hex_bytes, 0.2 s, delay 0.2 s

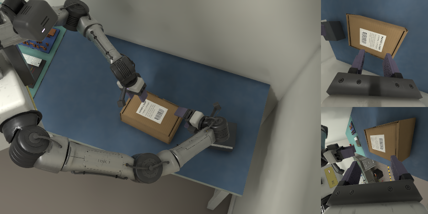R 152 1577 602, -67 57 47, 52 82 -26, 76. L -31 1574 694, 32 93 -20, -83 38 41, 48. Base. Camera 1780, 3 92 38, 100 -4 0

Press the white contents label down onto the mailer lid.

8027FB7ED8008008000148068227DE7F77FB7FC000800800800
